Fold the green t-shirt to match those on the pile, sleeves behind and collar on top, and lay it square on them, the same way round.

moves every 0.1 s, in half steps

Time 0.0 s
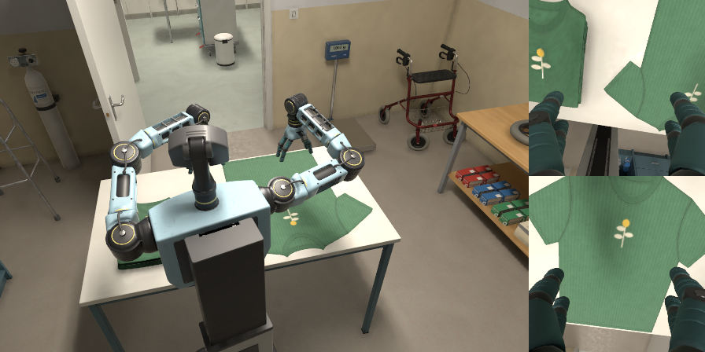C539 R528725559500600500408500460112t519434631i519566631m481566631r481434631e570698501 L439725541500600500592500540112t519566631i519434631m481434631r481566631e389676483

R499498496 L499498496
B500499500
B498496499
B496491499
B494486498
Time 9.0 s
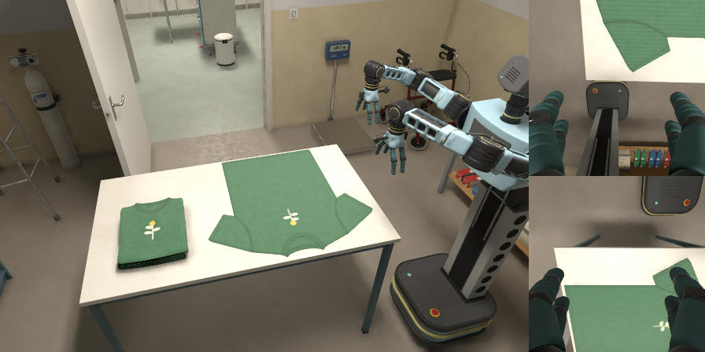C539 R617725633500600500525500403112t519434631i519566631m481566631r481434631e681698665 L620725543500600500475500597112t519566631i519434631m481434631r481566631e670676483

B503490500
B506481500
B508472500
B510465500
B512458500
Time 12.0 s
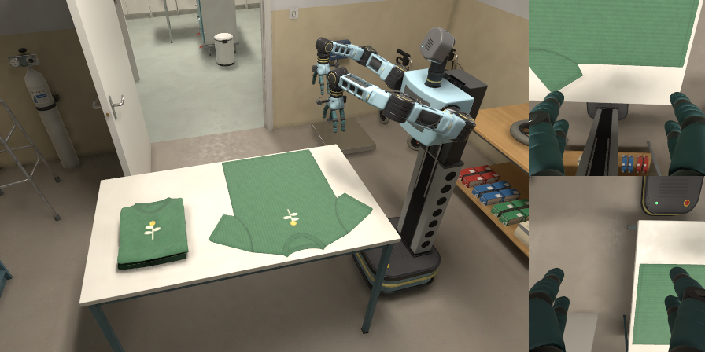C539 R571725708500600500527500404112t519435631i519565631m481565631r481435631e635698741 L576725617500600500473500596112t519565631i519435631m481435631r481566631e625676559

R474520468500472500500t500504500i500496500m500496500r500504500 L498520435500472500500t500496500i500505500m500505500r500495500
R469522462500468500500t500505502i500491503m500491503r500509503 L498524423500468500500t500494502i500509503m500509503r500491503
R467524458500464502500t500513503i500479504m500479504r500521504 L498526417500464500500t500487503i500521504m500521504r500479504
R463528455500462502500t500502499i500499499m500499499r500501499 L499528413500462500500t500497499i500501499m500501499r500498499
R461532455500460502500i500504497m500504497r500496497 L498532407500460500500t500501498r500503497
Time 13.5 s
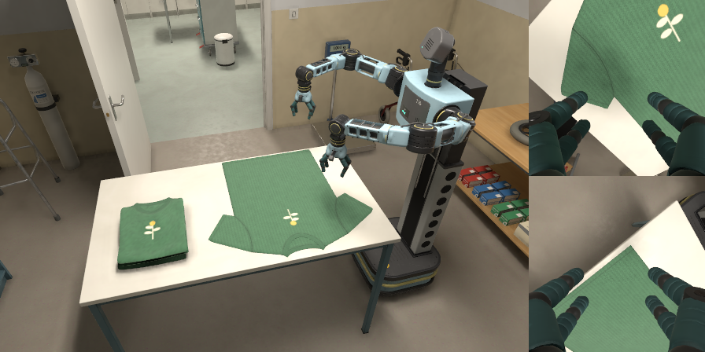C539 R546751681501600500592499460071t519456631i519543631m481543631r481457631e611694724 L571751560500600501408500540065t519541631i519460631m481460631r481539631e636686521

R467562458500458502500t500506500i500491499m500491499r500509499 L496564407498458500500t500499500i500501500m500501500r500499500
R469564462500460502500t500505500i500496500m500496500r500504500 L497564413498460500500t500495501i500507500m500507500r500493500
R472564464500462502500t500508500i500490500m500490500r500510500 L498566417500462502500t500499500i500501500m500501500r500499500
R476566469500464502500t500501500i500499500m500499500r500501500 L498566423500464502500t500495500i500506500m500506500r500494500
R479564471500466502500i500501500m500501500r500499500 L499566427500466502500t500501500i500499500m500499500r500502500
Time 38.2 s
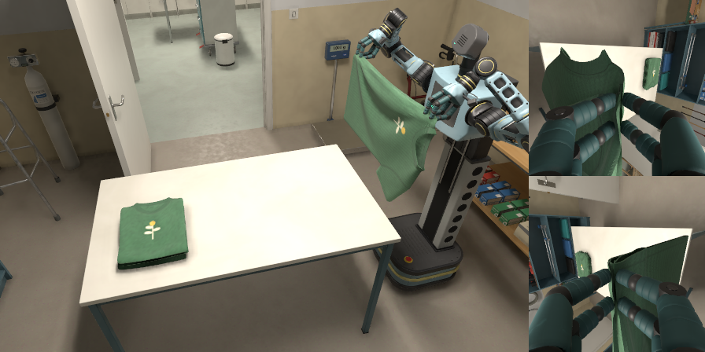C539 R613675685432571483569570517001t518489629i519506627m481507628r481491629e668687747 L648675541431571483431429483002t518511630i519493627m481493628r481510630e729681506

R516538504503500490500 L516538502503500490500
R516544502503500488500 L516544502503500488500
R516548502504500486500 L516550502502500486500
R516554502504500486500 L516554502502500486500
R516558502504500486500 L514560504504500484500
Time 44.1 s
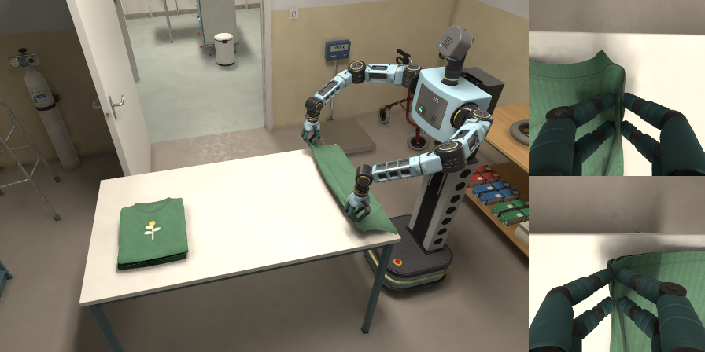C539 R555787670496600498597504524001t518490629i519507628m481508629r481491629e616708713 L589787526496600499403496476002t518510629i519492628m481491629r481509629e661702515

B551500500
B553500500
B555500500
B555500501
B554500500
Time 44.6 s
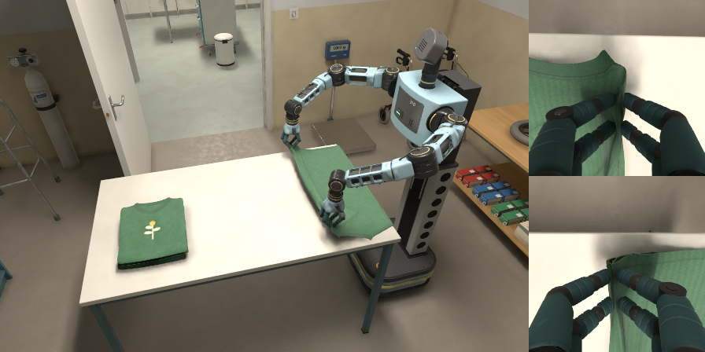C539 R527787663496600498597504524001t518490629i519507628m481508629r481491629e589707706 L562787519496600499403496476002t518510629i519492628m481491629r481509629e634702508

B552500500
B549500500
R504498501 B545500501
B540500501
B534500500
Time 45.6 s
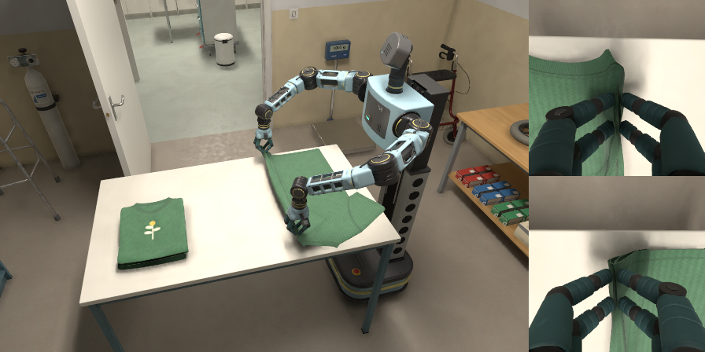C539 R494787654496600499597504524001t518490629i519507628m481508629r481491629e556707698 L529787510496600499403496476002t518510629i519492628m481491629r481509629e602701499

hold
hold
hold
hold
hold
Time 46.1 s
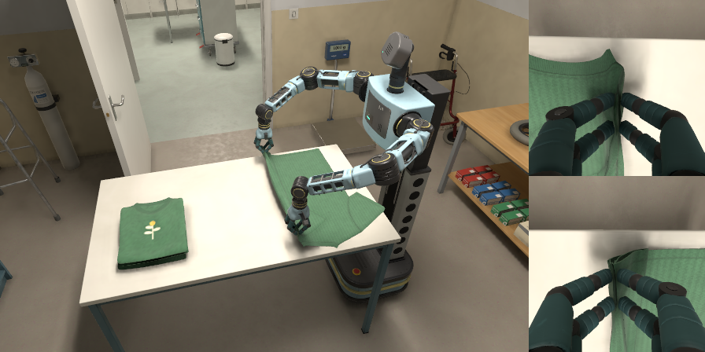C539 R494787654496600498597504524001t518490629i519507628m481508629r481491629e556707697 L529787510496600499403496476002t518510629i519492628m481491629r481509629e602702499

hold
hold
hold
hold
hold
hold
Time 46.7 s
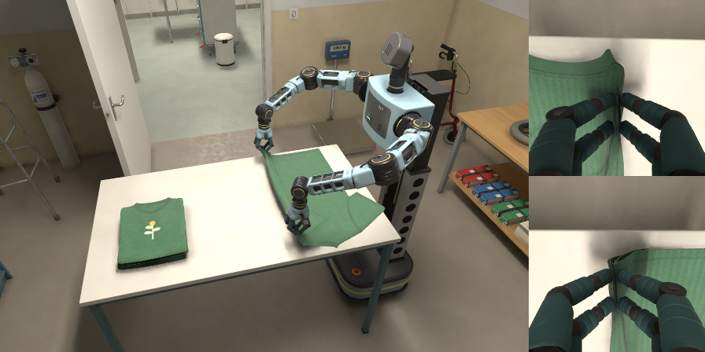C539 R494787654496600498597504524001t518490629i519507628m481508629r481491629e556707697 L529787510496600499403496476002t518510629i519492628m481491629r481509629e602701499

hold
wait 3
R500500500 L500500500
R496502499 L496502499
R488508498500500498500 L488508497500500498500
R480512497501500496500 L480514495501500496500
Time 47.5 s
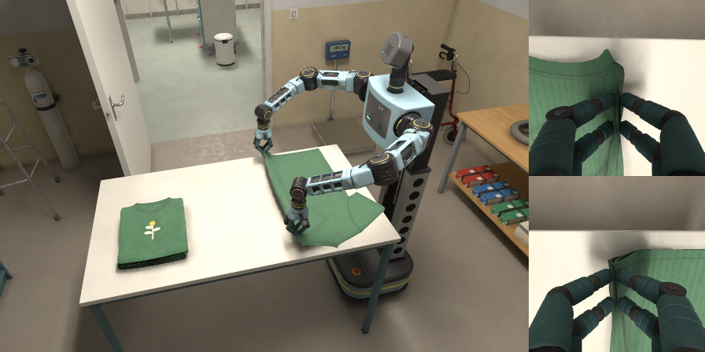C539 R493787654497600499597503524001t518490629i519507628m481508629r481491629e556708696 L528787510497600499403496476002t518510629i519492628m481491629r481509629e601702500

R472518494 L474520495501500494500
R469524494502500496500 L470524494
R469530494502500496500 L471528492501500496500
R470532494 L469532492
R473534493 L473534493
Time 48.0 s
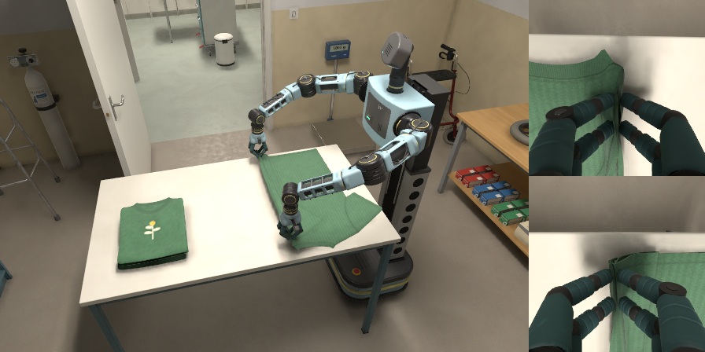C539 R486793653500600499597500524001t518490629i519507628m481508629r481491629e552712686 L522793509500600500403500476002t518510629i519492629m481491629r481509629e594708508

R477534493 L476536495
R480532495 L480532495
R484528496 L486530496
R490522497 L492522497
R496516498 L496516499
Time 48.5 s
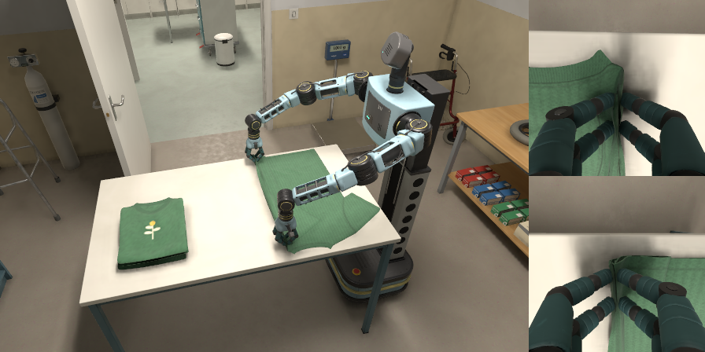C539 R482799652500600499597500524001t518490629i519507628m481508629r481491629e551718676 L517800508500600500403500476002t518510629i519492629m481491629r481509629e589715516

hold
hold
L504498501
hold
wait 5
R498498500498500504500t501518491i500475484m500473483r500527484 L502496500499500504500t500482491i500527484m500527483r500473483
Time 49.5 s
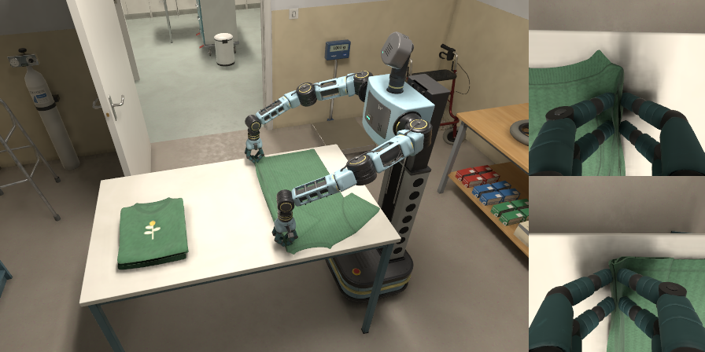C539 R482800652500600500597500524001t518490629i519507628m481508629r481491629e551719675 L517800508500600499403500476002t518510629i519492629m481491629r481509629e588717518

R494496499497500508500t501507497i500489494m500487493r500513494 L498496500499500508500t500493497i500513494m500513493r500486493
R492496497497500510500t500493501i500509501m500507500r500493501 L494494497499500510500t500508501i500493501m500493500r500506500
R490494497499500510500t500491502i500513503m500512502r500489502 L490494497499500510500t500510502i500489502m500489502r500510502
R490492497499500510500t500481502i500523503m500522502r500478502 L490494497497500510500t500519502i500478502m500478502r500521502
R490490497499500510500t500491501i500513502m500512502r500488502 L490490497497500510500t500509501i500487502m500487502r500512502
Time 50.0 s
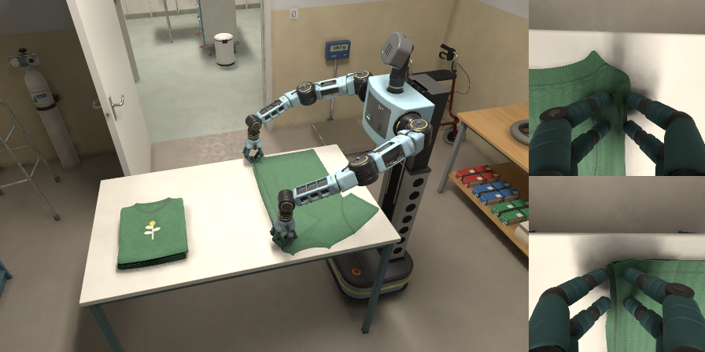C539 R479800651494600498597506524022t518480631i519518630m481518630r481482630e551718676 L515800507494600498403494476022t518520631i519482630m481482630r481518631e589716516

R492482497497500508500t500491501i500512501m500511501r500488501 L492482497497500508500t500509501i500488501m500488501r500512501
R494472497497500508500t500496500i500505500m500505500r500495500 L494472499499500508500t500504500i500495500m500495500r500505500
R500456500t500497500 L500456500t500503500m500497500
R506442501 L506442503
R518428504e499454538 L518428504
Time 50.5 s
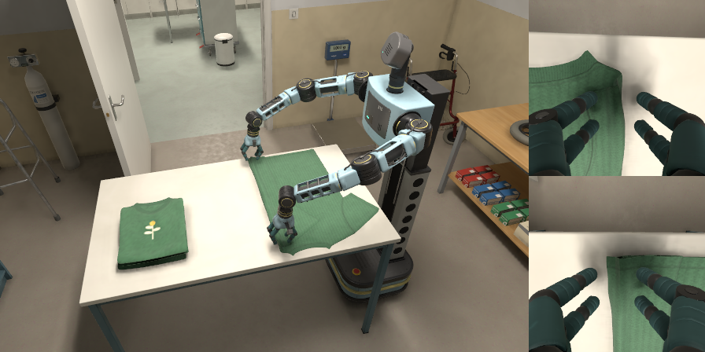C539 R478794651490599497596511524042t518471631i519529631m481529631r481471631e551715681 L513794507489599497404489476042t518529631i519471631m481471631r481529631e591711512

R529420508e506450551 L529420508
R545420512500500498500 L545420510500500498500
R555428515501500496500 L555428513501500496500
R545450512 L545450510
R528472506501500496500
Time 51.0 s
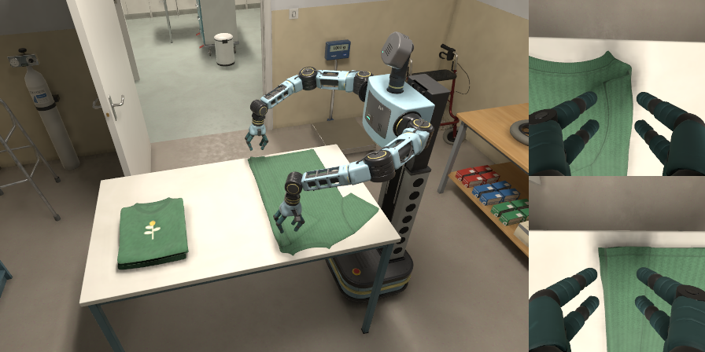C539 R485779652490599497596510524042t518471631i519529631m481529631r481471631e554705694 L521779509490599497404489476042t518529631i519471631m481471631r481529631e599700502

hold
R502498500 L502498502502500498500
hold
hold
R504498501 B496500500
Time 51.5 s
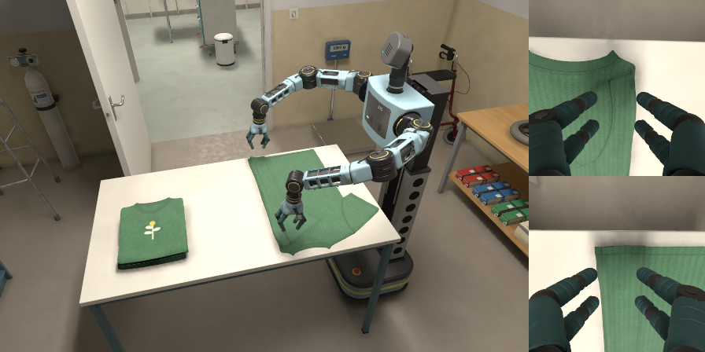C539 R486778653491600497597509524042t518471631i519529631m481529631r481471631e554705695 L522778509491600498403491476042t518529631i519471631m481471631r481529631e599699501

B483500500
B467500499
L512494502 B454500499
B449500499
B453500500
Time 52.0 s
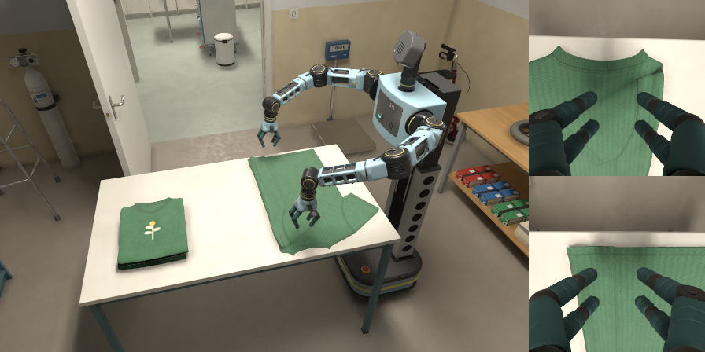C539 R504778658491600497597509524042t518471631i519529631m481529631r481471631e572704700 L539778514491600498403491476042t518529631i519471631m481471631r481529631e617699505

B465500500
B483500500
hold
hold
hold
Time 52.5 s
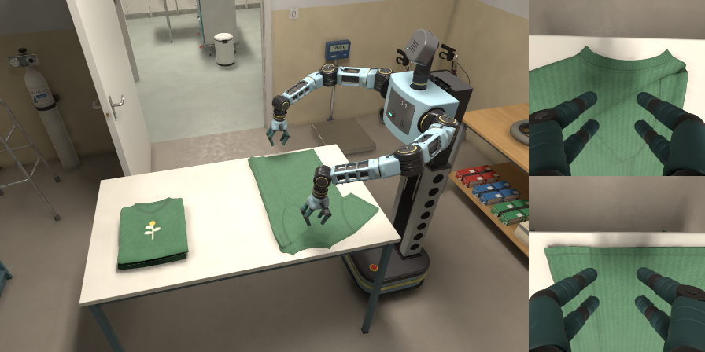C539 R511779659492600497597509524042t518471631i519529631m481529631r481471631e580705701 L546779516492600498403491476042t518529631i519471631m481471631r481529631e624700508

hold
hold
hold
hold
hold
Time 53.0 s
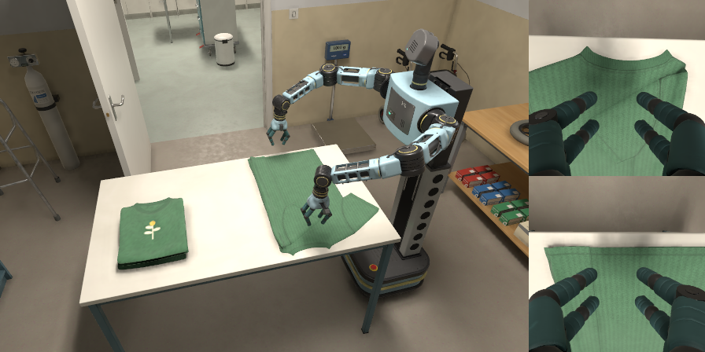C539 R512778660491600497597509524042t518471631i519529631m481529631r481471631e580705701 L547778516491600498403491476042t518529631i519471631m481471631r481529631e625699508

hold
hold
hold
R508498501 L511498505
R514500502i500499500m500499500r500501500 L517500510
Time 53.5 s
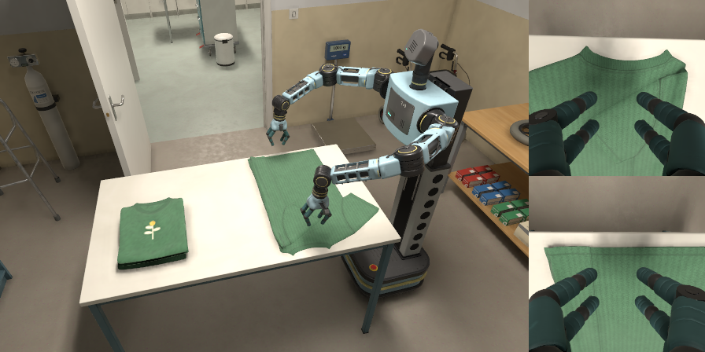C539 R512778660491600497597509524042t518471631i519529631m481529631r481471631e580705701 L547778516491600498403491476042t518529631i519471631m481471631r481529631e625699508

R524500505500500498500 L530500516500500498500
R533500508t500501500i500498500m500498500 L542500521
R541500509501500496500i500499500m500499500 L557500529501500496500
R549502510i500499500m500499500r500501500 L568500537
R557504511501500496500t500501500m500499500 L579502542501500496500
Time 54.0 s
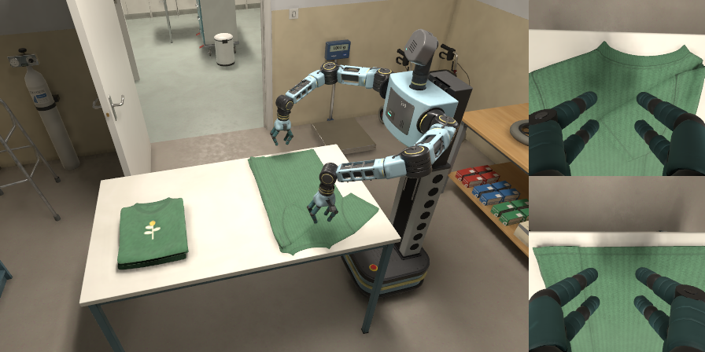C539 R518779661493600498597508524040t518472631i519528631m481528631r481472631e583704706 L556778521492600498403492476042t518529631i519471631m481471631r481529631e630697503

R563506514501500496500i500499500 L587506547502500496500t500499500i500501500m500502500r500498500
R569510515503500494500t500505499i500493499m500493499r500506499 L594508552503500494500m500501500r500499500
R571512515t500501500i500499500m500499500r500501500 L600510557
R573516515501500494500t500504499i500494499m500494499r500506499 L605512560501500494500e537492480
R573518515t500499500i500502500m500502500r500499500 L607514562501500494500
